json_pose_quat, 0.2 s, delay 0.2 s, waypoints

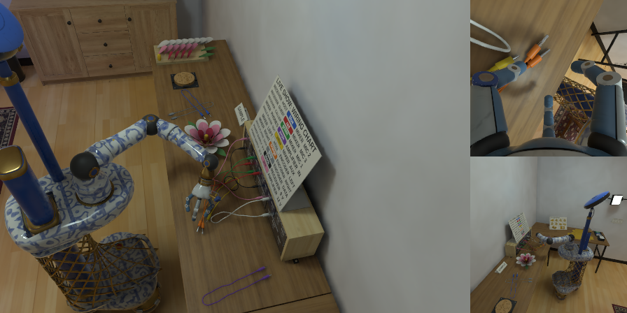R 417 -260 63, -46 -33 -82, -88 27 39, 80, tips 0 -48 146, 42 24 147, -41 24 147. Base. Camera 49 -1073 1430, 38 56 -74, 86 -51 5
{"arm": {"position": [0.417, -0.260, 0.063], "rotation": [0.298, 0.604, -0.739, -0.019], "gripper": 0.080, "thumb": [0.000, -0.048, 0.146], "index": [0.042, 0.024, 0.147], "middle": [-0.041, 0.024, 0.147]}, "base": [0.000, 0.000, 0.000]}

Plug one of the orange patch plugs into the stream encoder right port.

{"arm": {"position": [0.397, -0.264, 0.047], "rotation": [0.303, 0.610, -0.730, -0.052], "index": [0.042, 0.025, 0.147], "middle": [-0.042, 0.024, 0.147]}}
